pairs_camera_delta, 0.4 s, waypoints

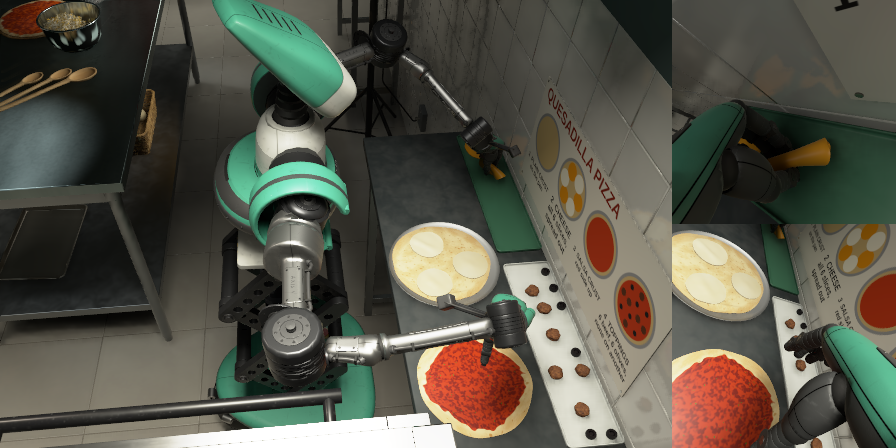R 300 209 1148, 2 67 75, 43 -68 59, 96, tips 15 -12 123, 21 106 124, 4 106 125, -13 107 122, -28 104 102. L 431 -155 1699, 3 67 74, -60 60 -52, 4, tips 15 -37 125, 21 -56 125, 4 -56 126, -10 -40 63, -21 -39 57. Base. Camera 1162, -1 -68 -73

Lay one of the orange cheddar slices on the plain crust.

R: position x=+0 y=+0 z=+0 thumb thumb_x=+0 thumb_y=+0 thumb_z=+0 index index_x=+0 index_y=+0 index_z=+0 middle middle_x=+0 middle_y=+0 middle_z=+0 ring ring_x=+0 ring_y=+0 ring_z=+0 little little_x=+0 little_y=+0 little_z=+0 | L: position x=-2 y=-8 z=-15 rotation rx=-0.1 ry=+0.0 rz=+0.1 grip=-2 thumb thumb_x=+0 thumb_y=-1 thumb_z=+0 index index_x=+0 index_y=+0 index_z=+1 middle middle_x=+0 middle_y=+0 middle_z=+0 ring ring_x=+0 ring_y=+0 ring_z=+0 little little_x=+0 little_y=+0 little_z=+0 | base forward=+0 left=+0 turn_left=+0.1
